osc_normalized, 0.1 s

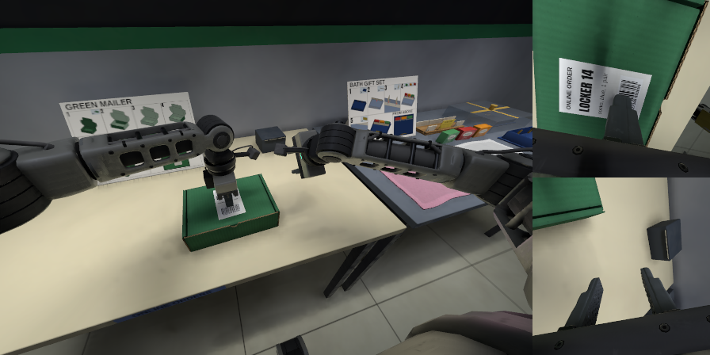R 515 -228 957, 71 2 -70, 70 2 71, 50. L 463 -17 899, 0 0 -100, -100 -3 0, 0. Base. Camera 120 -24 1279, 72 -21 -66, -28 -96 0

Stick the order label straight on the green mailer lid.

[0.002, -0.003, 0.002, 0.000, 0.000, 0.000, 0.09, -0.008, 0.000, -0.040, 0.000, 0.000, 0.000, 1.00, 0.000, 0.000, 0.000]
